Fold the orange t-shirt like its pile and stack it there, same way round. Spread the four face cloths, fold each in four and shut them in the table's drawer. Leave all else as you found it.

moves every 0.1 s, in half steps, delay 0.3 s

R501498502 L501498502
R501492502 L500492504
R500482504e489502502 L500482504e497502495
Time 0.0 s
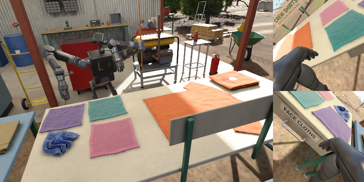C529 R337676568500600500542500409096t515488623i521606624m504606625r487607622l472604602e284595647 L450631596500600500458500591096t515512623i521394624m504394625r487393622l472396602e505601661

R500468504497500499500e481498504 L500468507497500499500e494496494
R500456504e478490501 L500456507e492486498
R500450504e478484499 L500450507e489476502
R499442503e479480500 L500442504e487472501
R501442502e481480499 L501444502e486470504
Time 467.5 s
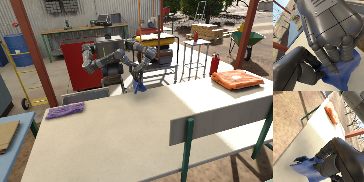C529 R490637564509595470597498524000t514534624i521548625m503551627r487549623l472584610e392618586 L495637541501599486597502524003t515466624i522448626m504448627r488453622l472451609e528607625

hold
hold
hold
hold
hold
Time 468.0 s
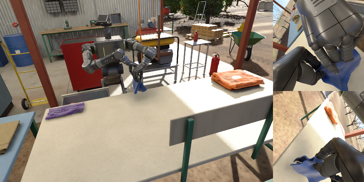C529 R490637564509595470597498524000t514534624i521548625m503551627r487549623l472584610e392618586 L496637541501599486597502524003t515466624i522448626m504448627r488453622l472451609e528607625

hold
hold
hold
hold
hold
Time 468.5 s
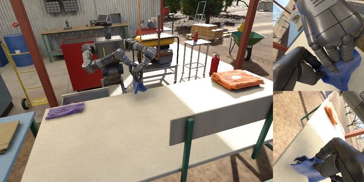C529 R490637564509595471597498524000t514534624i521548625m503551627r487549623l472584610e392619586 L496637541501599486597502524003t515466624i522448626m504448627r488453622l472451609e528607625

hold
hold
hold
hold
hold
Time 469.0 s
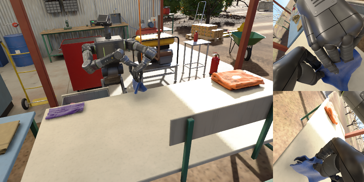C529 R490637564509595471597498524000t514534624i521548625m503551627r487549623l472584610e392619586 L496637541501599486597502524003t515466624i522448626m504448627r488453622l472451609e528607625

hold
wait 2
B500499500
B500493500
B500483500
B500472501
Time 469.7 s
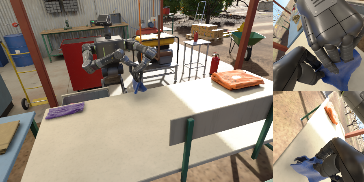C529 R490637564509595470597498524000t514534624i521548625m503551627r487549623l472584610e392619585 L496637541501599486597502524003t515466624i522448626m504448627r488453622l472451609e528607625

B499463501
B499454501
B499446501
B499440501
R498498501 B499436501
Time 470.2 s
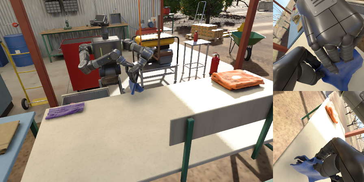C529 R478637561509595471597498524000t514534624i521548625m503551627r487549623l472584610e377619582 L483637538501599486597502524003t515466624i522448626m504448627r488453622l472451609e513607621

B499433501
B499430501
B499429501
B499430502
B499433502
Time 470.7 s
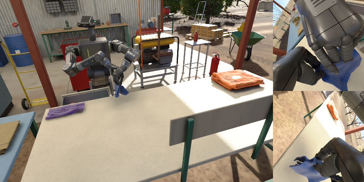C529 R446637553509595471597498525000t514534624i521548625m503551627r487549623l472584610e345619573 L452637531501599486597502524003t515466624i522448626m504448627r488453622l472451609e481607613

B499437501
B499443501
B499450501
B500458501
B500467500
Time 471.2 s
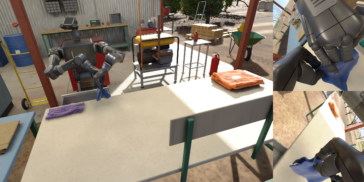C529 R415637545510595471597498525000t514534624i521548625m503551627r487549623l472584610e318619566 L421637523502599486597502525003t515466624i522448626m504448627r488453622l472451609e453607607

B500476500
B499487500
hold
hold
hold
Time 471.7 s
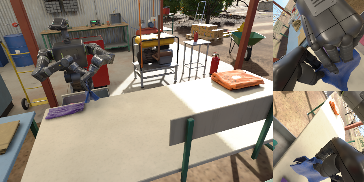C529 R395637540510595471597498525000t514534624i521548625m503551627r487549623l472584610e297619561 L400637518502599486597502525003t515466625i522448626m504448627r488453622l472451609e433607602

hold
hold
hold
hold
hold
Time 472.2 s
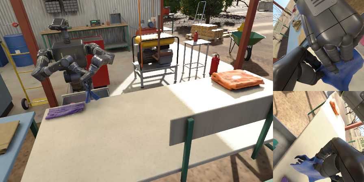C529 R396637540509595471597498525000t514534624i521548625m503551627r487549623l472584610e297619561 L401637518501599486597502525003t515466625i522448626m504448627r488453622l472451609e433607602

hold
hold
hold
hold
hold
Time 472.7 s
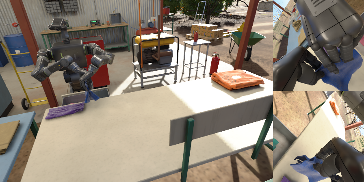C529 R395637540510595471597498525000t514534624i521548625m503551627r487549623l472584610e297619561 L401637518501599486597502525003t515466625i522448626m504448627r488453622l472451609e433607602

hold
hold
hold
hold
hold
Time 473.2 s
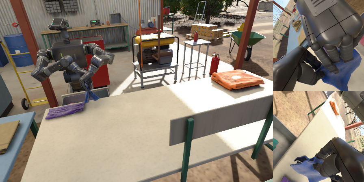C529 R395637540510595471597498525000t514534624i521548625m503551627r487549623l472584610e297619561 L401637518501599486597502525003t515466625i522448626m504448627r488453622l472451609e433607602

hold
hold
hold
hold
hold
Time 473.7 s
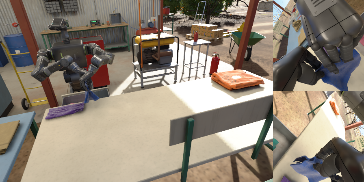C529 R395637540510595471597498525000t514534624i521548625m503551627r487549623l472584610e297619561 L401637518501599486597502525003t515466624i522448626m504448627r488453622l472451609e433607602

hold
hold
hold
hold
hold
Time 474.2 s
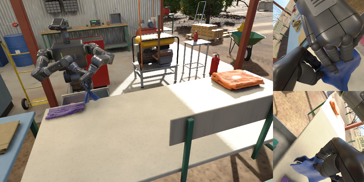C529 R395637540510595471597498525000t514534624i521548625m503551627r487549623l472584610e297619561 L401637518501599486597502525003t515466625i522448626m504448627r488453622l472451609e433607602

hold
hold
hold
hold
hold
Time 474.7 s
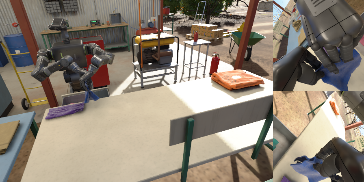C529 R395637540510595471597498525000t514534624i521548625m503551627r487549623l472584610e297619561 L401637518501599486597502525003t515466625i522448626m504448627r488453622l472451609e433607602

R503494526 L504494528
R511490551 L511490551
R518488568 L517488566
R518488568 L518488568500502500500
R517490566500502500500 L517490566
R516490564 L516490564
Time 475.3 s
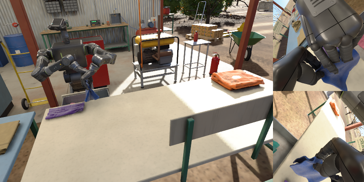C529 R397636548510595471597498525000t514534624i521548625m503551627r487548623l472584610e299619561 L403636526502599486597502525003t515466625i522448626m504448627r488453622l472451609e440609608

R516488564 L516488564
R515488565e519480501 L517488566e540500553
R516488567500502500500e514460496 L516488564e537498552
R515492565e510446494 L515492565e534500552
R512508560e509450495 L512510560e530508552
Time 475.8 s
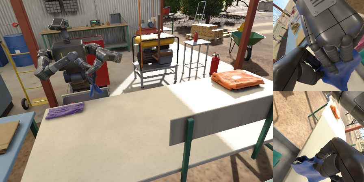C529 R402634562510595470597498524000t514534624i521548625m503551627r487548623l472584610e303619563 L407634540502599486597502524003t515466625i522448626m504448627r488453622l472451609e449611618

R509528555e506470499 L511528556
R507540552e507480500 L509540552
R508542553e510474501 L507542552
R507542552e515464503 L508544553
R507540552e519476505 L508542553500502500500
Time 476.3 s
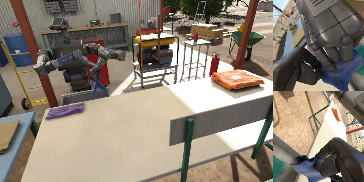C529 R405638578509595470597498524000t514534624i521548625m503551627r487548623l472584610e305608562 L411638556502599486597502524003t515466625i522448626m504448627r488453622l472451609e458613634

R505540553 L508542553
R506542550 L507542549
R504546535 L506546534
R502550520 L503550517501500497500
R501552509 L500552507
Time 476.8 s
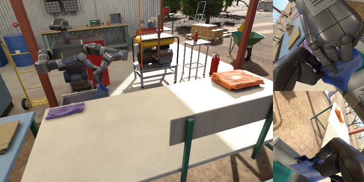C529 R408649590509595470597498524000t514534624i521548625m503551627r487548623l472584610e309605563 L413649568501599486597502523003t515466625i522448626m504448627r488453622l472451609e462616648

R500552507501500497500 L500552504
R500552507e498548508 L501552506
R499550505501500497500e495560512 L501550506501500497500
R498544504e494554510 L498544504
R494536501501500497500e491542508 L494536501501500497500
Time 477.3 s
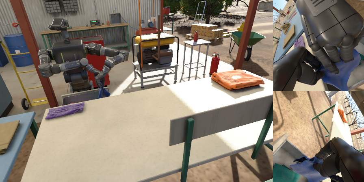C529 R408662593510595471597497524000t514534624i521548625m503551627r487548623l472584610e310615565 L414662571502599486597501523003t515466625i522448626m504448627r488453622l472451609e463619652

R491532501e489542509 L493532500501500497500
R488530500501500497500e484550512 L490530499500500496500
R480528498500502496500 L480528498
R471524494 L471522494500500496500
R464522493500500496500 L465522492m501517491
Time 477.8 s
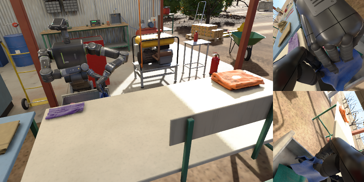C529 R408672594512595472597495524000t514534624i521548625m503551627r487549623l472584610e307627567 L413673571505599487597499523003t515466625i522448626m504448627r488453622l472451609e462622652

R464522493501500497500 L463522491501500497500
R464520493501500497500 L465522495501500497500
R465520495501500497500 L465520495500500496500
R462526494501500497500 L464524493500500496500
R462532494501502497500 L463530491501500495500
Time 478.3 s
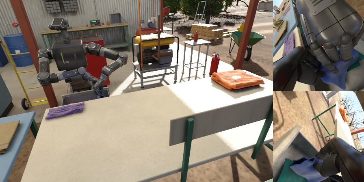C529 R400679592515595472597492524000t514534624i521548625m503551627r487549623l472584610e298633566 L406679570507599487597496523003t515466625i522448626m504449627r488453622l472451609e459626647

R461534492501502497500t507543476 L463534491
R461534492501500495500 L463536491500500496500
R461534492 L461534492500500496500e483516475
R462534494500500496500 L461534492500500496500e482516473
R462534494 L463534491
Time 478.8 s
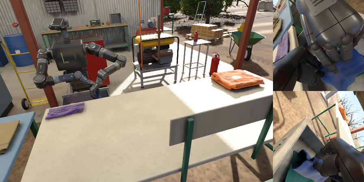C529 R391687590517595473597489524000t514534624i521548625m503551627r487549623l472584610e287638567 L397687567510599488597493523003t515466625i522448626m504449627r488453622l472451609e456631641

R462534494501500497500i497477487 L464534493501500497500
R466528494502500496500 L466526494500500496500
R469522495 L471520494501500495500
R472518495500502496500 L474518494
R472518495500502496500 L474518494501500497500
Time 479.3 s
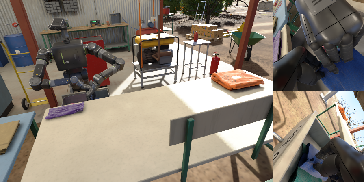C529 R383695587520594473596486524000t514534624i521548625m503551627r487549623l472584610e277643568 L388695565513598489597490523003t515466625i522448626m504449627r488453622l472451609e451636635

R472518495 L475516496500500496500
R475516496501500497500 L475514496
R483510498 L485510497
hold
hold
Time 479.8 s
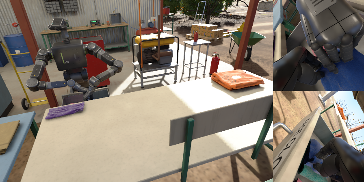C529 R377700586523594474596484523000t514534624i521548625m503551627r487549623l472584610e270645570 L383700564516598490596487523003t515466625i522448626m504449627r488453622l472451609e447639632

R498498501
hold
hold
hold
L498498501
hold
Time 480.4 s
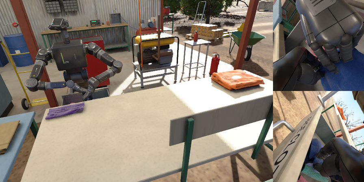C529 R376701586523594474596483523000t514534624i521549625m503551627r487549623l472584610e268646571 L382701564516598489596487523003t515466625i522448626m504449627r488453622l472451609e446640631

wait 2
R494498501 L493498500
R488496500499500503500 L489498497
R486496499 L486496496499500503500
R485496497499500503500 L486496496
R486496499499500503500 L486496499498500504500
R486496499499500503500 L487496498499500503500
L491498501
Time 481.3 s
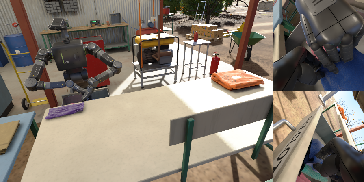C529 R374700585522594474596484524000t514534624i521548625m503551627r487549623l472584610e266645570 L379700563515598489596488523003t515466625i522448626m504449627r488453622l472451609e445640630

L496498500
hold
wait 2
R498496501499502503500t507542477i497478488m502484491r501499499l500499500 L498498501499500503500t506455475i497526487r500499500
R498496501499502505500t505529487i499489495m501494495r500506500l500498500 L500496500498500504500t504468485i498514493m501506495r499492501l498494501
R498494501499500505500t502504498i500511501m500513500r500516500l500496500e511488491 L500496500499500505500t501495497i499493499m500487500r499480502l498483501
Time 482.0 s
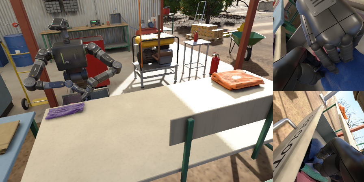C529 R372700585521594473596486524000t514534624i521548625m503551627r487549623l472584610e265644570 L378700563514598489597489523003t515466625i522448626m504449627r488453622l472451609e444641629

R499494503499500505500t501487500i500524500m501521498r499523499l500496500e510488490 L498494501499500505500t500513500i500481500m500480499r500477501l500476500
Rt501483501i500524500r499520500e509490492 Lt500517500i501480500m500483499r500480499
R499494503499500505500t501481501i498520499m501515498r501510499l500497499 L497496502498500504500t500519500i501481498m500486498r501489498
Rt500492501i499507500m500506500r501504499 L498494501499500505500t500511500i500493499m500494500l501494499
R498494501499500505500t500499500i499501500m500502500 L499494503499500505500t500502500i500499499
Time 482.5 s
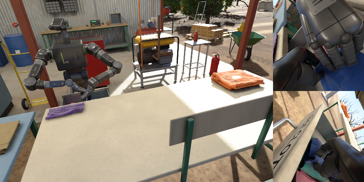C529 R372700585517595472597490524027t515526624i522568626m504569626r486570622l472579610e267642568 L378700562510599488597493523027t515474624i521432626m504432626r487430623l471429610e445641630

Ri500498500 L500494500500500504500t500498501
R497494499499500505500 L498496501500500504500t500495500i500499500r500502500l501501500
R498496501 L498496501499500503500t501491499i500502500m500502499r500504500l501504500
Lt501487498i500505500m500504499r500504500
Lt501489498l500503500
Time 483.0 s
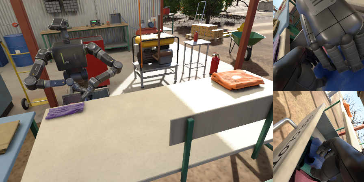C529 R372699585513595472597493524040t515519624i521575625m504575625r487574621l472577609e269640567 L377699562506599487597497523042t515482624i521425625m504425626r488425621l472423609e446641632

Lt500494500r500503500l500503500
Lt500499500m500502500r500504500l500504500
R498496501 L498496501t499503501
R498488501 L498488501499500503500m500502500r500503500l500503500
R498478501499500503500 L498480501
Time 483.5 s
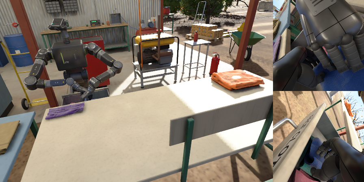C529 R372699585512595471597495524040t515519624i521574625m504575625r487574621l472577609e270640567 L377699563505599487597498523025t516469623i521430625m504430625r488431621l473429609e446641632

R498474501 L500474500499500503500t500502500
R498474501499500503500 L498474501499500503500l500501500
R498474501499500503500 L498474501t500508501i500497501m500495501r500492500l500492500
R498472501499500503500 L496472500499500503500t500508501i500496501r500491500l500491500
R497466499499500503500 L496466498
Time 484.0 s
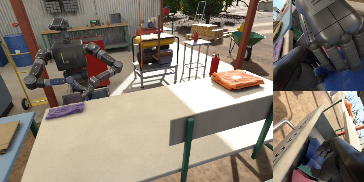C529 R372695585511595471597496524040t515519624i521574625m504575625r487574621l472577609e270638566 L377695562503599486597500523027t515472623i521430625m504431625r488434621l473432609e447640632

R495460499 L496460498i500499500m500498500
R495456496 L497456495
R494456497 L496454493
R496456498 L494456494e505478488
R496454498 L500454496
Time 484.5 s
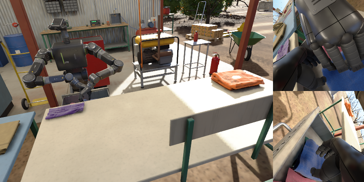C529 R371686584509595471597498524040t515519624i521574625m504575625r487574621l472577609e271632563 L377686562502599486597502523039t515480624i521426626m504426625r488425621l472423609e448637631

R500452496 L519452496
R500450493 L536450495
R504448491 L544448493
R504448491 L546448492
R505448493 L545448495
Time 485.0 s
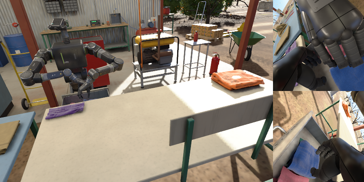C529 R371675583509595471597498524040t515519624i521574625m504575625r487574621l472577609e271625560 L380675560502599486597502523039t515480624i521426626m504426625r488425621l472423609e450631630

R505448493e506460490 L545448495
R505448493 L545446495
R503452494 L540452493
R500472496 L523472496
R499488498
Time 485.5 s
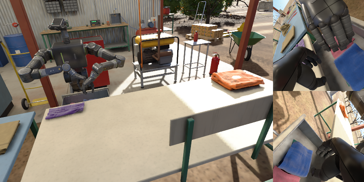C529 R372662580509595470597498524040t515520624i521574625m504575625r487574621l472577609e272616558 L392663558502599486597502523039t515480624i521426626m504426625r488425621l472423609e454625633

L498498501
hold
hold
Rt508504501i501506501m500501501
Rt534520496i502528498m500515503r500508501l500501500
Rt550541482i504549488m500537501r499524502l497510499
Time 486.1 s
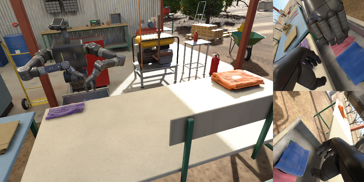C529 R373659580509595471597498524040t515520624i521574625m504575625r487574621l472577609e273614558 L395659558502599486597502523039t515480624i521426626m504426625r488425621l472423609e455624633

Rt544559465i504555476m500567484r496552490l493524494
Rt513564455i503538478m500556480r496555482l489539481
Rt488549464i502519485r497539480l492532482
Rt489524480i501508493m500511491r499516488l496517488
Rt492507496i499497503m500501500l499504496
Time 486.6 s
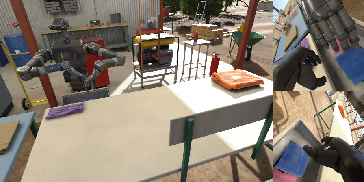C529 R373659580509595471597498524047t571567602i525629610m504628622r485613620l467594606e273614558 L395659558502599486597502523039t515480624i521426626m504426625r488425621l472423609e455624633

Rt498491507i492472521m499476513r500487509l500496503
Rt492476513i490438528m500423511r502446517l503471513
Rt482462511i494420518m502403475r506410491l512433502
Rt470455500i499436504m503427454r506420457l515427474
Rt473465494i500467496r501456447l510452460
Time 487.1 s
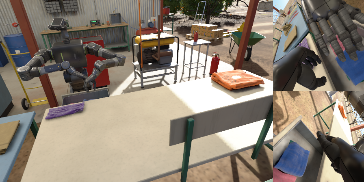C529 R373659580509595471597498524007t556594583i519614621m503616624r483621615l462610596e273614558 L395659558502599486597502523039t515480624i521426626m504426625r488425621l472423609e455624633

Rt482480495i500490497r500490468l506485466
Rt490490497i499501500m500499494r502499490l503499488
R497498502t493494498m500500496r501500497l501500495
R484504505503500498500i498508503l500501497 L478504501
R466514506510500497500t494494498i498509503 L452514500503500501500
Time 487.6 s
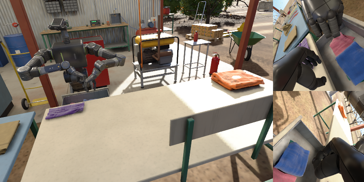C529 R373659580509595471597498524000t530550585i518541622m506543578r490541568l477538562e273614558 L395659558502599486597502523039t515480624i521426626m504426625r488425621l472423609e455624633

R453522506514498496500t494495497 L431522501505500501500
R447522505516498495500t496497497i499503500 L427522501507500500500
R447522508516498495500t499498498 L429522502505500501500
R448524507516500495500 L429522502505500501500e473512465
R449524508515500498500t500500498 L429522502505500501500
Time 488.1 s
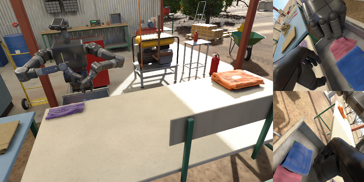C529 R365663581511597478597494524000t525543584i517547624m506544575r490541566l477539559e263617559 L384663558501599489597501524039t515480624i521426626m504426625r488425621l472423609e451627628

R449524508515500498500i499503501 L427522501505500501500
R449522508516498495500t499501498i499502501 L428524500505500501500
R451524507516498495500 L429524502505500501500
R466532508513498499500t497501499 L444532502505500501500
R483544510510498501500t497502499 L462542501
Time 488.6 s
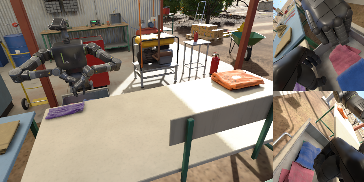C529 R353669583514599491596488524000t524542581i517547624m506544575r490541566l477539559e247620565 L366669558500600494597501523039t515480624i521426626m504426625r488425621l472423609e443630619

R498554508510498501500e503520505 L476554502
R502556508508500502500e508522502 L480556502501500502500
R503554510508500502500e511522503 L478554501
R502556511508498502500 L479554500503500501500
R501554509508498502500 L478554501503500501500
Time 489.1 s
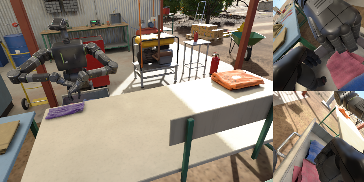C529 R348679584515599501596486524000t521544580i517548625m506544575r490541566l477539559e242623568 L357679558499600497597501523039t515480624i521426626m504426625r488425621l472423609e437635616

R501556509508500502500 L479556503
R500548507505500501500 L485548502
R500540504 L494538501500500500500
R501534502 L498530501
R501532502 L501528502
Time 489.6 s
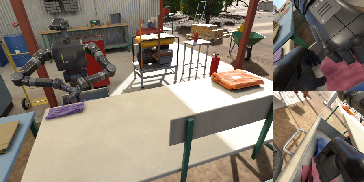C529 R348694587512599508596486523000t521544580i517548625m506544575r490541566l477539559e245630569 L351694558499600499597501524039t515480624i521426626m504426625r488425621l472423609e431643616

R499532503 L501528502
R499534503 L501530502
R501524502 L498522501
hold
L501500502
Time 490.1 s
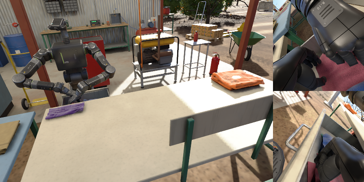C529 R348702587512599508596486524000t521544580i517548625m506544575r490541566l477539559e246634570 L351702557498600500597502524039t515480624i521426626m504426625r488425621l472423609e429646616

R500498500
L501498502
hold
hold
hold
L501498502
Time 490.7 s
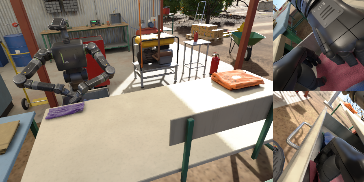C529 R349704587512599508596486523000t521544580i517548625m506544575r490541566l477539559e247635571 L351704557498600500597502524039t515480624i521426626m504426625r488425621l472423609e428647617

L503498501
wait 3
R499504503 L499502503
R499508503 L499506503e501498497
R499512503 L499508503
R500512500 L499508503
R501512502 L500508504
